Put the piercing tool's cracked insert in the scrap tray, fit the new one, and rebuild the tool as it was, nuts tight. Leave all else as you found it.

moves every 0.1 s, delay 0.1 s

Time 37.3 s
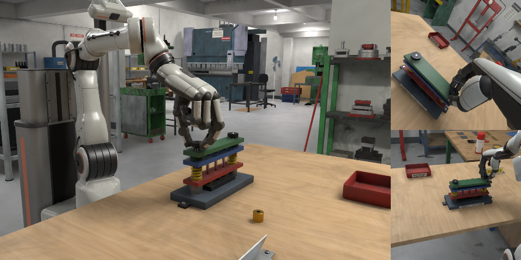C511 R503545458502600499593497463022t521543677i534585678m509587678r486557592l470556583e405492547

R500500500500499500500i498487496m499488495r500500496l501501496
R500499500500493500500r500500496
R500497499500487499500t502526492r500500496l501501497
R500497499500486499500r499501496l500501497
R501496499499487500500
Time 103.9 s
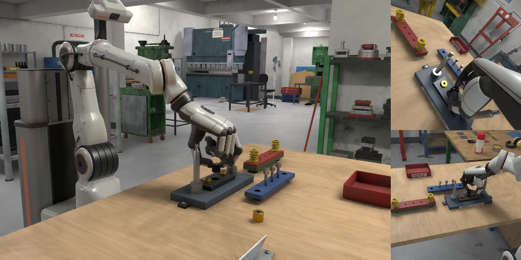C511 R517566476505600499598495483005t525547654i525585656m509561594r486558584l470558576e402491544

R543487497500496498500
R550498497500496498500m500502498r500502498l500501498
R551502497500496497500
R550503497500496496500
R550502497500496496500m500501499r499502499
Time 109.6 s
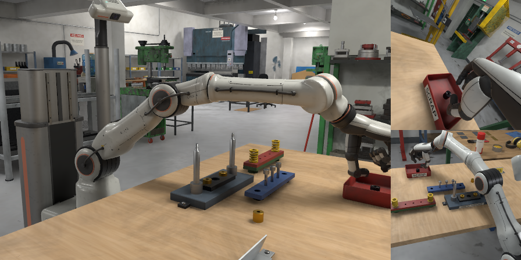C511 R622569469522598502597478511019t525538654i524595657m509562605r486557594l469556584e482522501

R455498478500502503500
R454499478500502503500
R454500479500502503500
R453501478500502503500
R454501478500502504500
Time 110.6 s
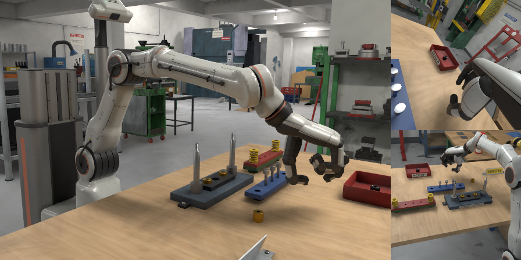C511 R573569445514599500599486503019t525538654i524595657m509562605r486557594l470555584e452499503

R454501478501502504500
R455501478501502504500
R454501478500502504500
R456501479500502504500
R463501483500502504500
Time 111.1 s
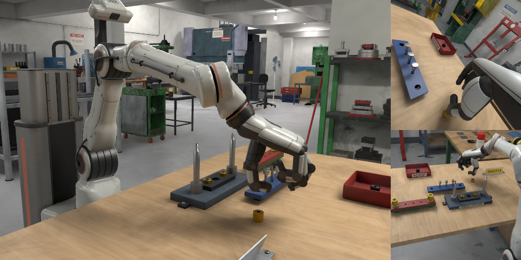C511 R548569433509600500600491499019t525538654i524595657m509562605r486557594l470555584e441495505

R473501487
R486500494
hold
R499500501
hold
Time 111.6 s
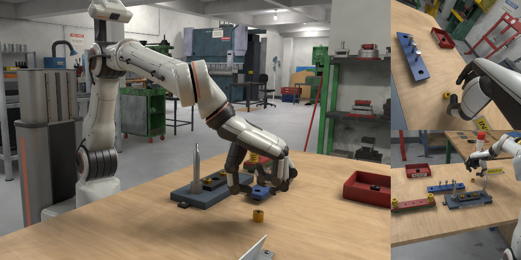C511 R538570428506600500600494497019t525538654i524595657m509562605r486557594l470555584e438494505

R499501500
R498509501
R497518502
R498522502i500499500
R499522501
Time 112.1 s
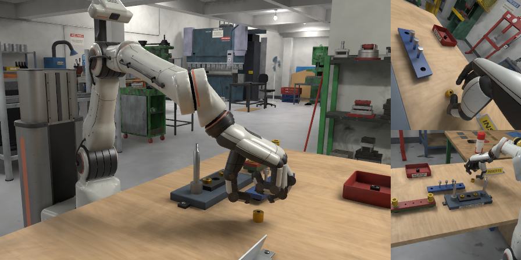C511 R538577429506600500600494497019t525538654i524595657m509562605r486557594l470555584e438494505

R499518501
R499512501
hold
hold
R499499501
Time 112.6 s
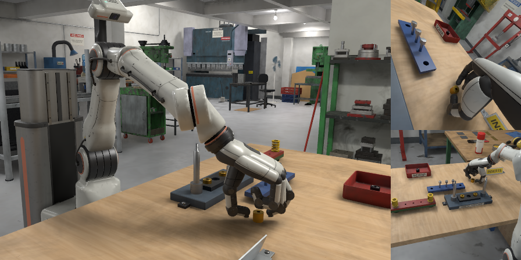C511 R538583429506600500600494497019t525538654i524595657m509562605r486557594l470555584e439495504

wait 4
R500499501
hold
hold
hold
Rt500505501i501495500
hold
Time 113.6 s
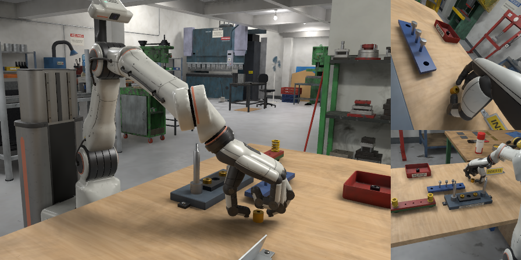C511 R538583429506600500600494497019t525538654i524595657m509562605r486557594l470555584e439495504

Rt500504500i501495500
Rt500502500i500495500
Ri500495500
Rt500502500i500495500
Rt500503500i500499500
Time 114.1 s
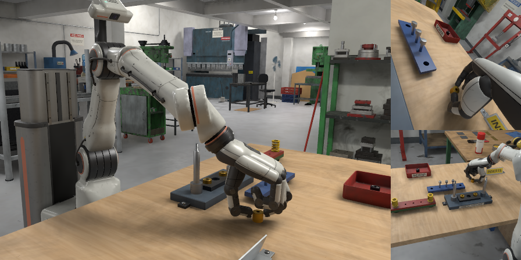C511 R538583429506600500600494497009t525544655i525587657m509562605r486557594l470555584e439495504

Rt500504498i501495498r500500499
Rt501515493i503484492m500500496r500501496l500501497
Rt503525487i505475485r500500496l501500496
R499494501t504528485i506473483m500500495r500500496l501501496
R499485501t504530485i506472483m500500495r500500496l501501496
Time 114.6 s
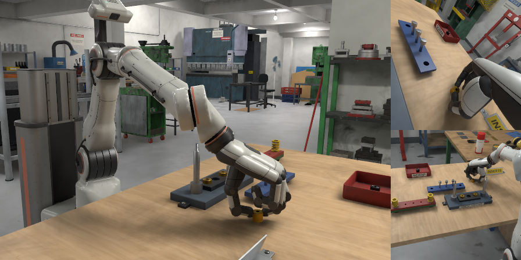C511 R538582429506600500600494497006t524546654i526584656m509562601r486557590l470556581e439495504

R498472502r500500496
R496459505m500500496r500501496l500501497
R493452513500501500500t504530484m500500496r499501496l500501497
R490454522500502501500
R486460531500503501500m500500496r499501496l500501497
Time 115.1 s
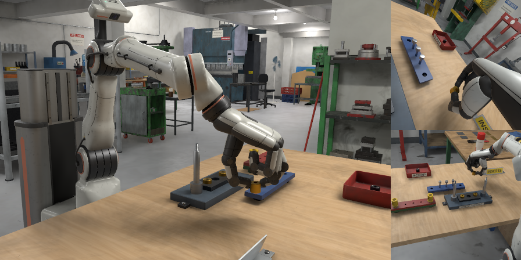C511 R536564433506600500600494496006t524546655i525584656m509562595r486558584l470558576e435493509

R482468539501504500500m500500496r500501496l500501497
R479477543501504500500
R477484546500504501500m500501497r500502498l500501498
R477490548500504501500
R476494550501504501500
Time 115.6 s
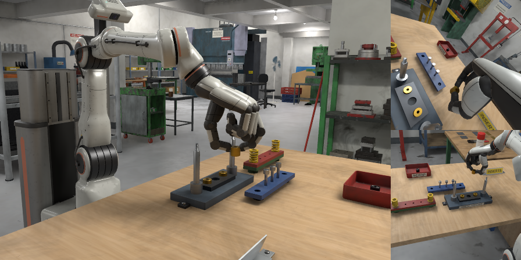C511 R526550455506600498599494488006t524546655i525584656m509563590r486559580l469559573e420489528

R478505545501503501500
R481522539501503501500
R487535528
R493540515501501501500
R497536505
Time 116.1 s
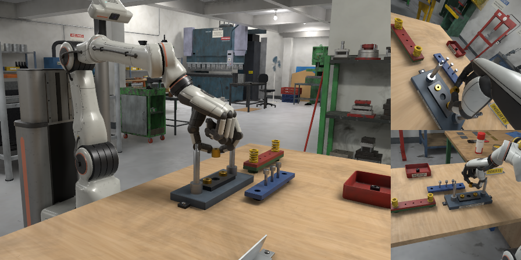C511 R516562475505600498598494482006t524546655i525584656m509563589r486560580l469560572e401492545

R499528501501500500500
R500517500
R500507500
hold
hold
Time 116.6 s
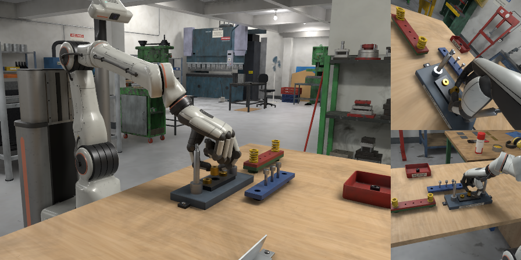C511 R516571476505600499598495482006t524546655i525584656m509563589r486560580l469560572e402492544

hold
hold
hold
R500500499
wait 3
R501503499
R501506499
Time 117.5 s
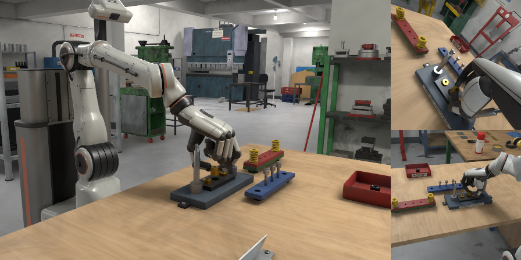C511 R516571476505600499598495482006t524546655i525584656m509563589r486560580l469560572e402492544

R501507500
R500506500
R500505500
R499504500
R499505500
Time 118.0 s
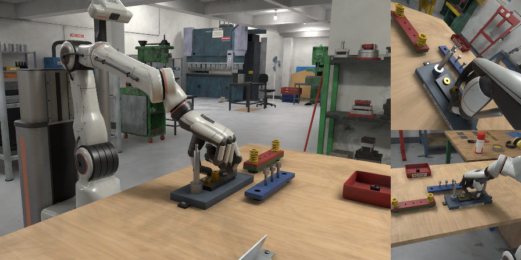C511 R516574475505600499598495482006t524546655i525584656m509563589r486560580l469560572e403491543

R500507500
R500504500
hold
Rt505530483i506473483m500501500r499501499
hold
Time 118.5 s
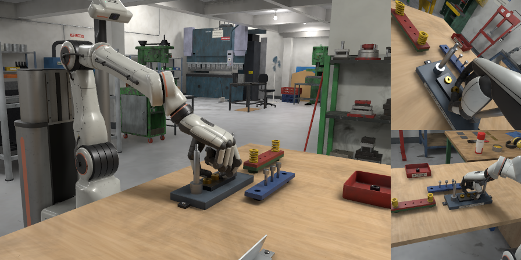C511 R516576476505600499598495482006t524546655i525584656m509563589r486560580l469560572e403491543

Rt504523488i504479488r500501500
Rt501508497i501492497r501500500
Rt500499500i498500500m500499500
Rt501498501i493501500r500499500
Rt501498500i498501499
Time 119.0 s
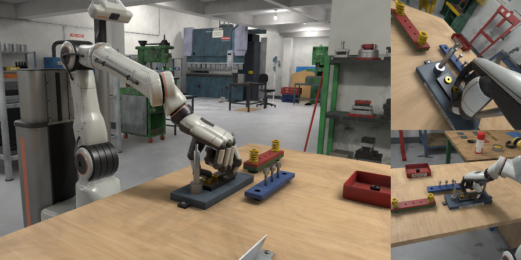C511 R516576476505600499598495482008t524545655i526585657m509563589r486561579l469560572e403491543

Rt500498500i499502499
Rt500494501i499507499m500499503r500499502l500499502
Rt500491501i499510499m500499508
Rt500490501i499507500m500498510r500498509l501497507
Rm500499510r500499507l502496506
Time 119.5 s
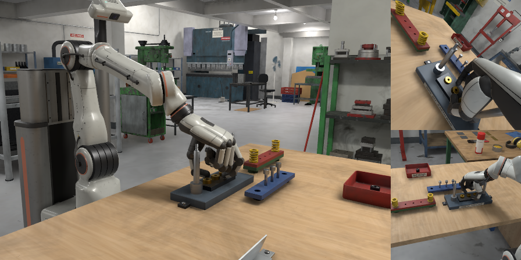C511 R516576476505600499598495482018t524538655i524594656m509562594r486559582l468559574e403491543

R500499500t500495499i500499500m500500508r500499505l501498507
R499491500i500499500m500501506r500500503l501499505
R499482500t500500499r500500503l500501504
R500476500t500505500l501500503
R500478499t500506501r499500503
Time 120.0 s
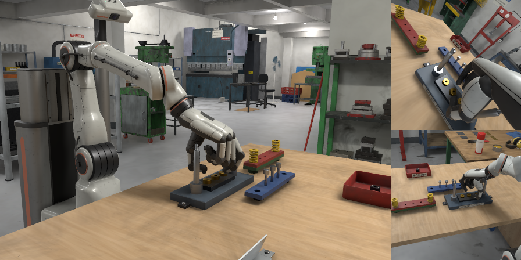C511 R516570476505600499598494482023t524534654i524595656m509562605r486558591l470556584e402492544

R500486500
Rr500499502
hold
Rr500500501
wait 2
Rt500499501i500502503m499500501
Rt500491511i499513514m499499514r500500505l500499502
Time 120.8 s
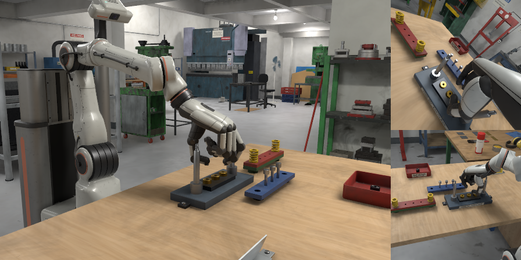C511 R516566476505600499598495482018t524539655i524595656m509562605r486557593l470556584e402492544

Rt499472521i498531521m497518547r499501534l501496520
Rt501454519i502541517m497558567r495537571l499513554
Rt500458509i505534507m498577556r495574573l492557566
Rt498475500i504517500m498561525r497589542l488588542
R499499499t497489498i505510498m500532503r501550511l491576508
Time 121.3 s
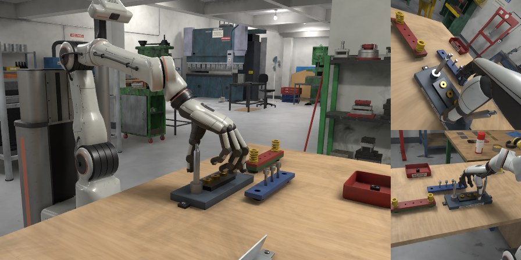C511 R516567476505600499598495482128t524489676i527643678m505632679r481623675l463605656e402492544

Rm500517499r502524497l499534494
Rr501510498l501513494
Rr500509498l500506497
R500500501t500502501i500494501m500497500r500499499l499498501
R504499506500501500500t500507501i500488501m500490500r500490500l500491505
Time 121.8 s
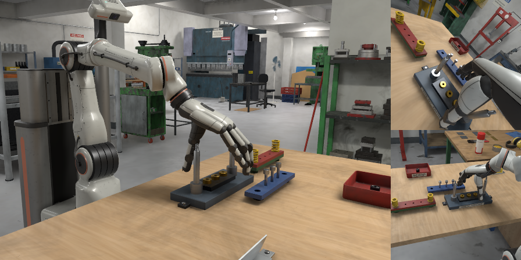C511 R516566476505600499598495482136t521484675i530647677m505648678r483649673l460644648e402492544

R509498512500502500500t500511501i500485501m500488500r500488500l500490505
R515496521501503500500t500514501i500488500m500488500r500487500l500490504
R520495528502504500500i500488500m500488500r500488500l500492503
R523495532501505500500i500488500m500488500r500488500l501492503
R524496533501505500500t500503498i500488500m500488500r500488500l500490501
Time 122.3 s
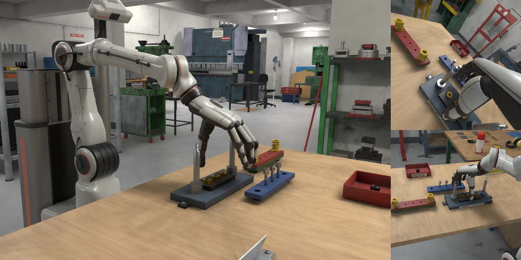C511 R524565486505600500597496477107t521501678i530627678m505631678r483630672l460629654e399492542

R524495533502505499500t500508499i500488500m500488500r500488500l500486501
R523495532502505499500t500511500i500488500m500488500r500488500
R523495533502504500500t500512500i500495500m500488500r500488500l500497499
R524495533502504500500t500512500i500495500m500495500r500495500l500497500
R524495532502505499500t500511500i500497500m500495500r500496500l500497500
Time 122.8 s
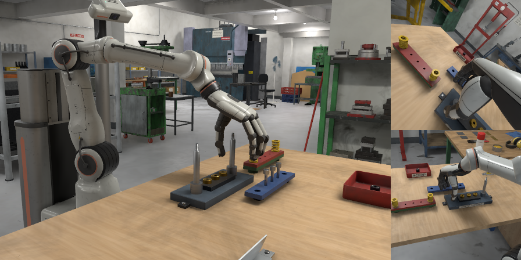C511 R537562504504600502595497468077t521513677i530611678m505612678r483611673l461615655e400491534

R523495532502505499500t500499500i500499500m500499500
R523495533502505499500t501509499i500493499m500494499
R524495533502505500500t500501500i500499500m500498500
R524495532502505500500t500506500m500499500
R524495532502505499500t500511499i500496500m500498500
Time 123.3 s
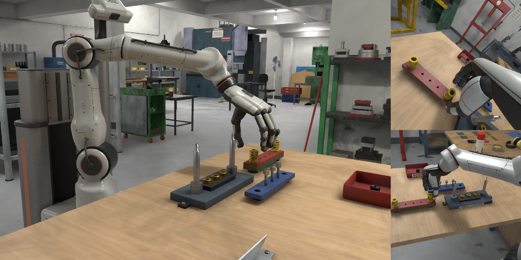C511 R552560524504600504591498458064t522522676i530607678m506607678r483610673l461612655e413489529

R523495532502504499500t501526496i500488498m500494499
R521495530502504499500t499500500i500501500m500501500
R517496524502503499500t499492501
R512497517501502500500t499485502i500509501
R506497509501501500500
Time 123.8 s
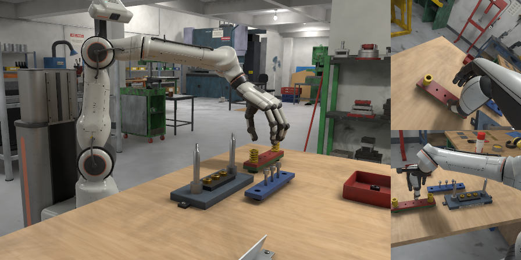C511 R562558538505600505587498452058t521528676i530606678m505607678r483609673l461612655e424489530

hold
R499499499
hold
R499500499
R499506499
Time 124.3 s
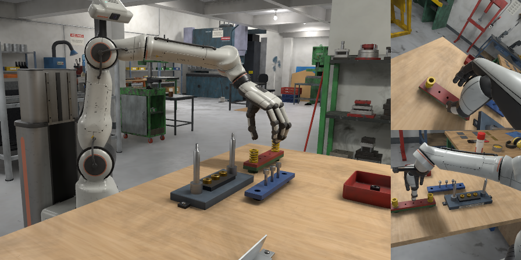C511 R564558540505600506587498451062t521525676i530608678m505608678r483609673l461612655e426489531

R499515499
R499524499
R499528499
R500525499
R500520499
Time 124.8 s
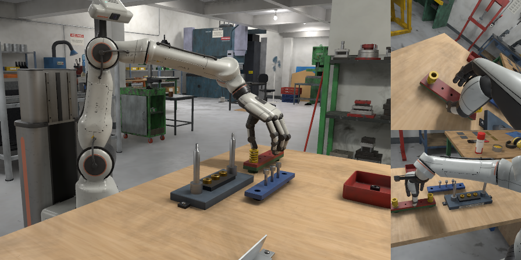C511 R563569540505600506587499451062t521525676i530608678m505608678r483609673l461612655e427489531

R499513499
R498509500
R499504500
hold
hold
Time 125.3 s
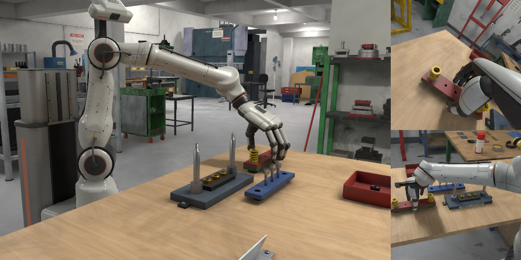C511 R564575540505600506587498451062t521525676i530608678m505608678r483609673l461612655e428489531

hold
R499499499
hold
hold
R498499499
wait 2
R499499499
hold
Rt500506500i500495500m500495500r499495500l500496500
Rt500512500i500490500m500490500r499490500l500490500
Rt500513500i500488500m500488500r500488500l500489500
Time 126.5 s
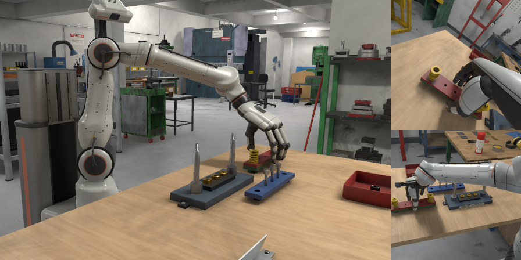C511 R563575539505600506587498451060t521526676i530607678m505607678r483609673l461611655e428489531

Rt500511500i500488500m500488500r500488500l500489500
Rt500497500i500501500m500488500r500488500l500488500
Rt501515497i500492498m500497499r500497500l501496500
Rt503536489i499482495m501494496r501496499
Rt506554479i499474492m501491494r500503500
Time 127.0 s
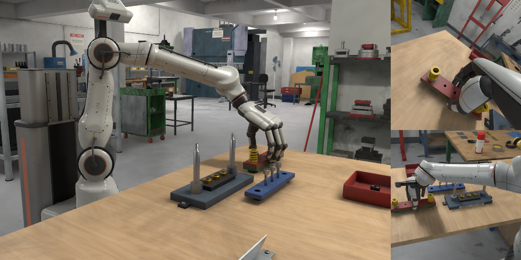C511 R563575539505600506587498451043t521532677i530598678m505595679r482593673l461594655e428489531

R499497499t505551480m501489495r500496499
R500492499t505551480i499471491m500486495r500493498l500499500
R500482499t504549481m500485495
R499468500
R498457499r501493498
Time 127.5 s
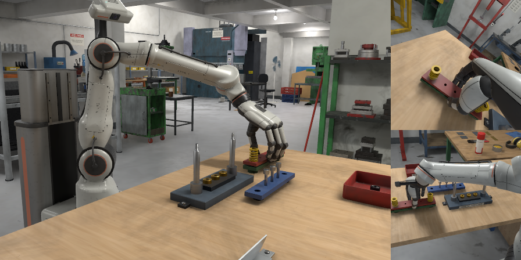C511 R563573539505600506587499451041t522536676i529599678m505597678r482594673l461595655e428489531

R498451499
R496451496
R493453492
R488458486
R484465480
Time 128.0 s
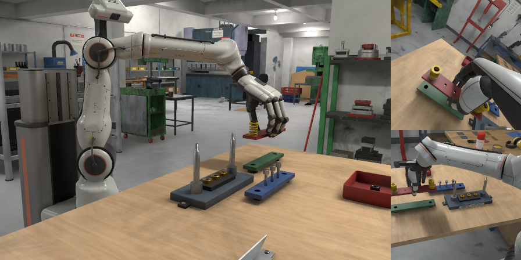C511 R562550538505600506587498451041t522535676i529599678m505597678r482594673l461595655e424489530

R480472475
R477478470
R474486467
R474492467
R473495466t502549481
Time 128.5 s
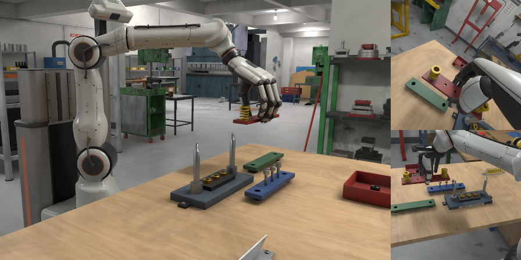C511 R552538524506600506587498451041t522536676i529599678m505597678r482594673l461595655e413489529

R473495466499501500500
R474495466
R474495466
R474496466
R474496466
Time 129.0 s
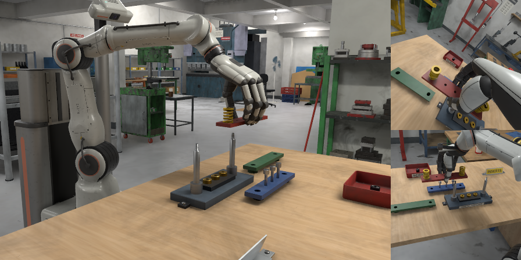C511 R538537505506600506587498450041t522535676i529599678m505597678r482594673l461595655e402490533

R474495466
R473495466
R473495466
R474496466
R478501470
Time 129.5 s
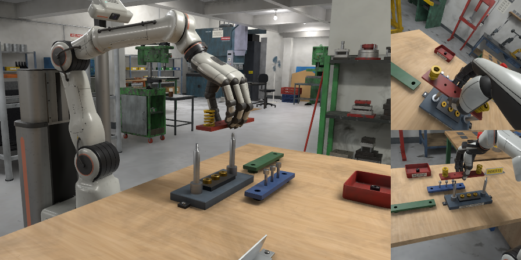C511 R522536485506600507587498450041t522535676i529599678m505597678r482594673l461595655e397492542

R485510479
R492513489499501500500
R496507496
Rt501549481i500470491
hold
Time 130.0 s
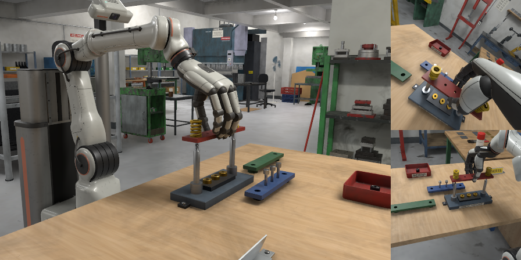C511 R516541477506600506586498450041t522535676i529599678m505597678r482594673l461595655e397493545

hold
hold
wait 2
R500497501
hold
hold
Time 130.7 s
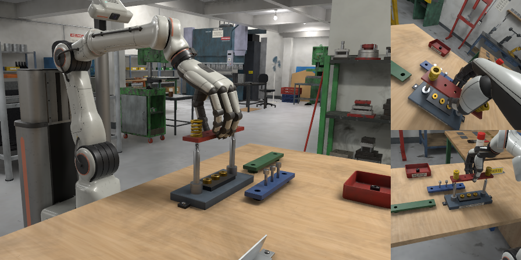C511 R517541477506600506586498449041t520535676i530599678m505597678r482595673l461595655e397493545

hold
R499501499501500501500
R500507499
R500512499501499501500
R500514500
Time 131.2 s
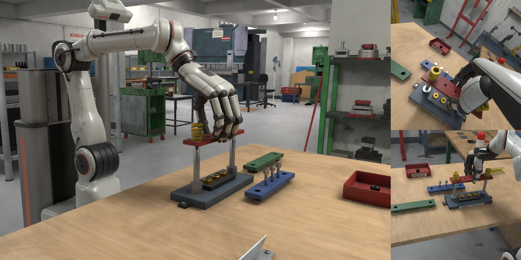C511 R517545477505600507587500450041t520535676i530599678m505597678r482595673l461595655e398492544

R499517499
R499519500
R499525500
R500530500
R500529499
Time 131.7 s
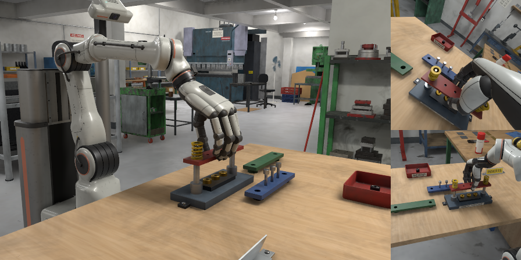C511 R517559477504600507587500450041t521535676i530599678m505597678r482595673l461595655e398492544

R499525499
R499517499
R499510500
hold
R499498500
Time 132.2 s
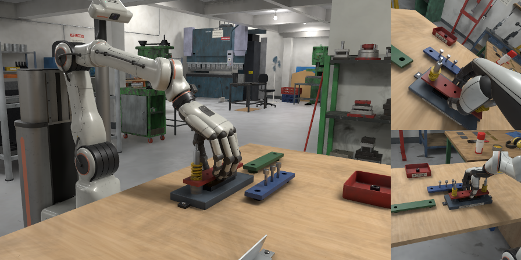C511 R517568477505600507587499450041t521535676i530599678m505597678r482595673l461595655e398492544

hold
R500498499500500500500
R500500500t502538488i499478494m501489496r501494498
Rt500513497i500492498m500496499r500498499
R499500500500500500500t500499500i500501500m500501500r500501500l500501500
Rt500499500i500501500r500502500l500502500
R499500500t500499500i500502500m500502500r500502500l500503500
Rt500499500i500502500m500502500r500502500l500503500
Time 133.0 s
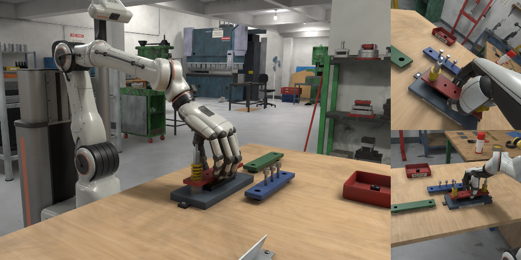C511 R517569477505600507587499450046t521533677i530600678m505598678r482596673l461596655e398492544

Rt500494500i500505500m500506500r500507500l500507500
Rt500489500i500510500m500510500r500512500l500514500
Rt500492500i500508500m500508500
Rt500497500i500503500
Ri500498500m501500500
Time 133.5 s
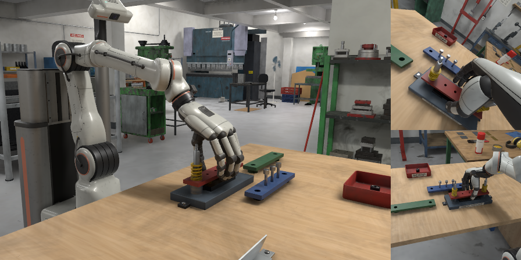C511 R517569477505600507587499450065t521523677i530610678m505609678r482609673l461611655e398492544

Rt501501500
R500498500
R500490500
R502482500t500501500
R514478501
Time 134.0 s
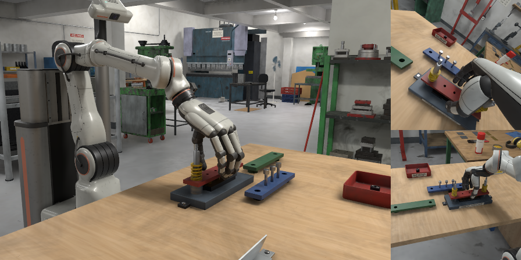C511 R517566477505600507587499450063t521524677i530608678m506608678r482609673l461611655e398492544

R528478502
R539484502
R543490502499500500500
R546493502
R546493503
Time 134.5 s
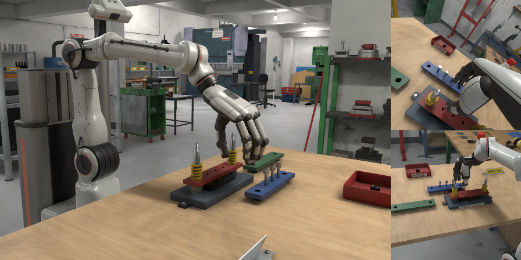C511 R535557478504600506587500450062t521525677i530608678m506608678r482609673l461611655e407490536

R545494503499501499500
R542497502
R530505502
R516512501500500498500
R504510500
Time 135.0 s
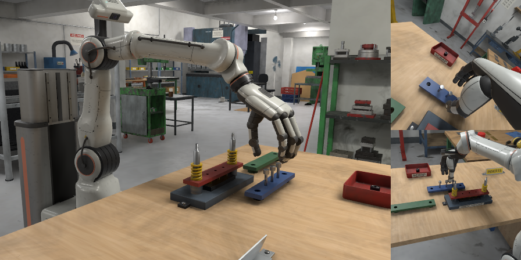C511 R556558479504600505586499449062t521525677i530608678m506608678r482609673l461611655e426489526

hold
R499499499
hold
R499501500
R499508500
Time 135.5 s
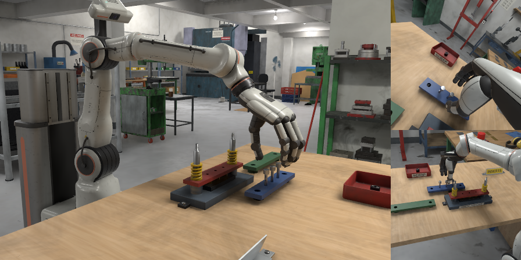C511 R557559479505600505586498449062t521525677i530608678m506608678r482609673l461611655e426489527

R499517499
R499526499
R499530499
R499528499
R499522500
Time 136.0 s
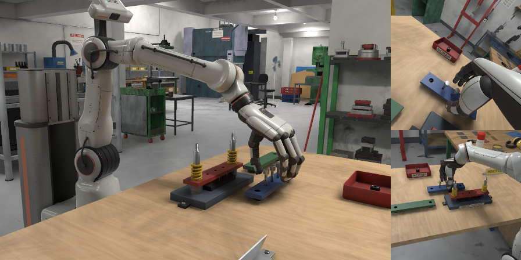C511 R556571479505600505586498450062t521525677i530608678m506608678r482609673l461611655e427489526

R499515500
R499509500
R499505500
hold
hold
